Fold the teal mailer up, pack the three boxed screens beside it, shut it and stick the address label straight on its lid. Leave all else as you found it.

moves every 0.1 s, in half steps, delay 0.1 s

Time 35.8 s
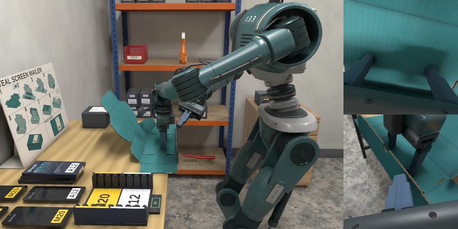C517 R504604540446550433416469545000e580561635 L490615522499600501502499600091e511541452

R487502501482522477500
R520492500482522477500
R544494499482522477500
R555504500481524474500
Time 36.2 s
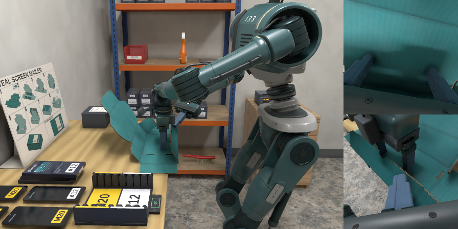C517 R501603540444551435421491561000e582565632 L490615522499600501502499600091e511541452

R553518499481524474500
R549526504481522474500
R537522529482520475500
R528516556483518473500
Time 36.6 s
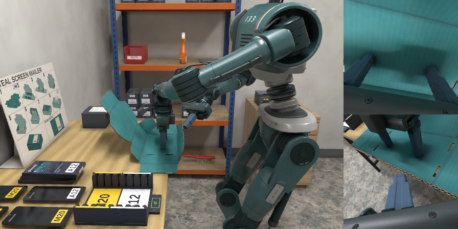C517 R514606541443553437435518574000e599565629 L490615522499600501502499600091e511541452

R526514572484518471500
R524512571486518472500
R514508543490510483500
hold
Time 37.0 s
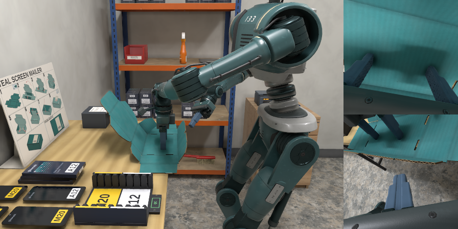C517 R519609555445556438449536578000e601554638 L490615522499600501502499600091e511541452

R497502501
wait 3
R498502499
hold
hold
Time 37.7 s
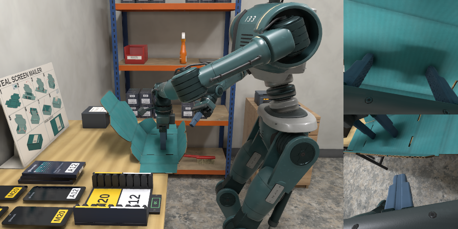C517 R520609556446556438451539578000e601552639 L490615522499600501502499600091e511541452

R497502501
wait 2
R488516508497502488500
R475532518494504478500
R469540521491506474500
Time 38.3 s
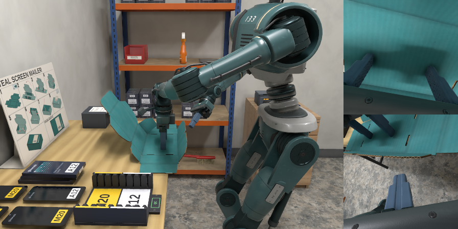C517 R518611557449558437454543578000e599552640 L490615522499600501502499600091e511541452

R468534523491506476500
R462510523495504482500
R454486521499500487500
R453476512500500480500
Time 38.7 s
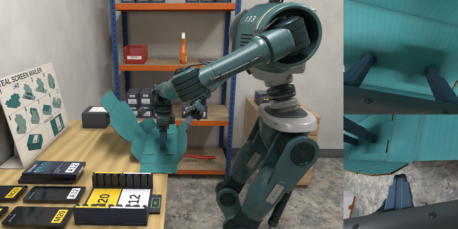C517 R509615562456563436464553577000e584549644 L490615522499600501502499600091e511541452

R456476501502500470500
R458474486501500468500
R456474475499500467500
R463480464500500465500
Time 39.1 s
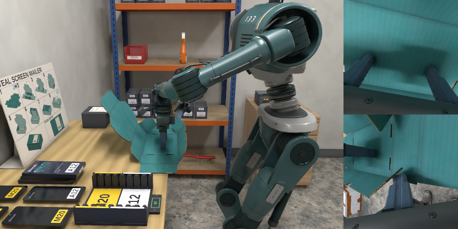C517 R500609560472571436477560577000e573553641 L490615522499600501502499600091e511541452

R472486455500500465500
R483492449499500467500
R493498447501500468500
R508504447501500472500
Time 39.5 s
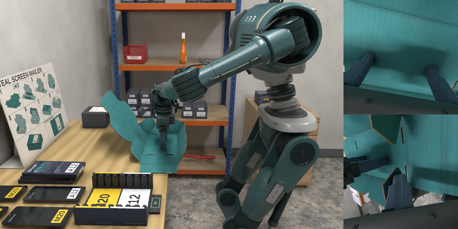C517 R496607549492576436493564577000e560560632 L490615522499600501502499600091e511541452

R520510450501500478500
R531520454499500487500
R528522464
R505504498
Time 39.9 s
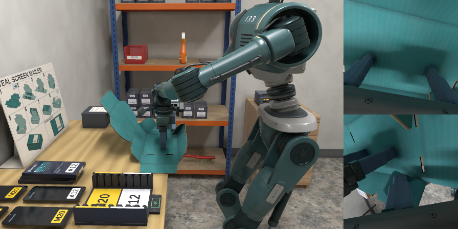C517 R502610540500577436500564577000e557564626 L490615522499600501502499600091e511541452

R474480535
R469478561
R481488570
R499502574
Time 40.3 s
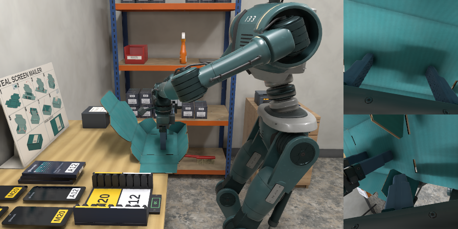C517 R498606550500577436500564577000e558560631 L490615522499600501502499600091e511541452

R514512569499500502500
R521514553503500514500
R521510533503500528500
R520508524503500534500
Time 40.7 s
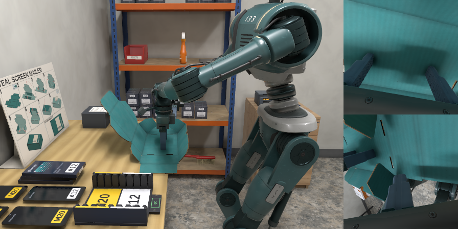C517 R502608562491577437493563577000e567554639 L490615522499600501502499600091e511541452

R518506523504502537500
R519508521504502537500
R517510516505502535500
R516512509507504534500
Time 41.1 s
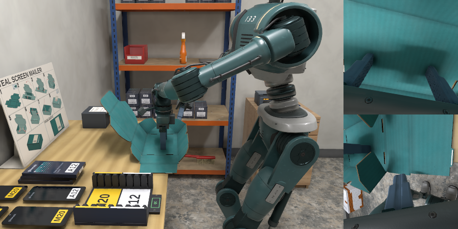C517 R505610566472574439480558579000e576548644 L490615522499600501502499600091e511541452

R514512504507504534500
R512514503507504534500
R512514503507506534500
R513514501506506535500
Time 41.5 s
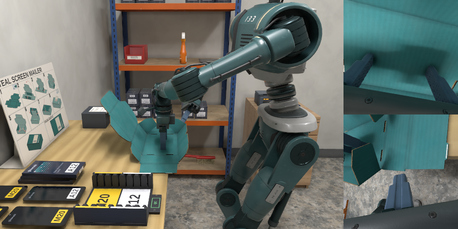C517 R509612568449566445468545583000e589548645 L490615522499600501502499600091e511541452

R513514501507504534500
R507510503507504520500
R501504503
hold
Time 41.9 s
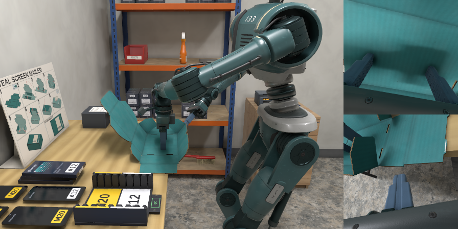C517 R511614568438559449463536586000e599552640 L490615522499600501502499600091e511541452

hold
R490524493
R480546487
R464542482
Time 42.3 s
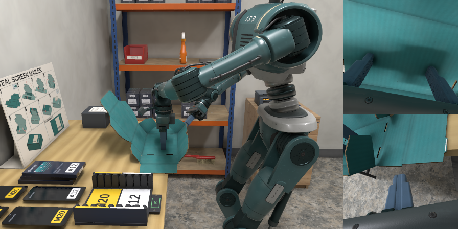C517 R509619566438560449464536586000e597556637 L490615522499600501502499600091e511541452

R454524480
R465492480
R484464482
R492452483
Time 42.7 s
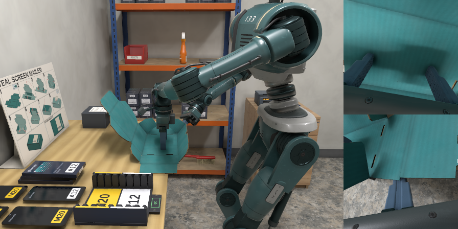C517 R503618562438560449464536586000e593561635 L490615522499600501502499600091e511541452

R493450482
R489452480
R487456479
R489464469
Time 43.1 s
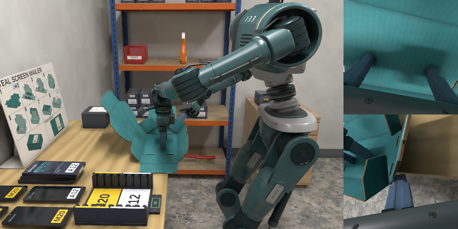C517 R502609558438560449464536586000e592562634 L490615522499600501502499600091e511541452

R495476465
R506500502
R515520546
R542524559
